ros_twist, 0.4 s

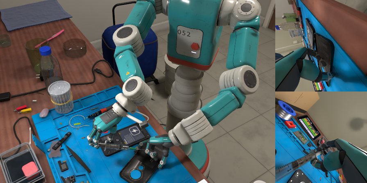R 550 -72 76, 33 -13 -94, 82 -46 35, 24, tips 10 13 82, 15 44 82, 4 50 83, -6 27 39, -14 26 35. L 496 50 9, 63 -8 -77, 23 97 8, 39, tips 10 -4 82, 13 -23 71, 3 -84 80, -6 -20 52, -12 -21 48. Camera 867 194 608, -67 -34 -66, -45 89 0

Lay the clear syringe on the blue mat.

right_twist: {linear: {x: 0.000, y: 0.000, z: 0.000}, angular: {x: 0.00, y: 0.00, z: 0.00}}
right_gripper: {position: 0.009}
right_thumb: {thumb_x: 0.000, thumb_y: 0.000, thumb_z: 0.000}
right_index: {index_x: 0.000, index_y: 0.000, index_z: 0.000}
right_middle: {middle_x: 0.000, middle_y: 0.000, middle_z: 0.000}
right_ring: {ring_x: 0.000, ring_y: 0.000, ring_z: 0.000}
right_little: {little_x: 0.000, little_y: 0.000, little_z: 0.000}
left_twist: {linear: {x: 0.000, y: 0.000, z: 0.000}, angular: {x: 0.00, y: 0.00, z: 0.00}}
left_gripper: {position: 0.025}
left_thumb: {thumb_x: 0.000, thumb_y: 0.000, thumb_z: 0.000}
left_index: {index_x: 0.000, index_y: 0.000, index_z: 0.000}
left_middle: {middle_x: 0.000, middle_y: 0.000, middle_z: 0.000}
left_ring: {ring_x: 0.000, ring_y: 0.000, ring_z: 0.000}
left_little: {little_x: 0.000, little_y: 0.000, little_z: 0.000}
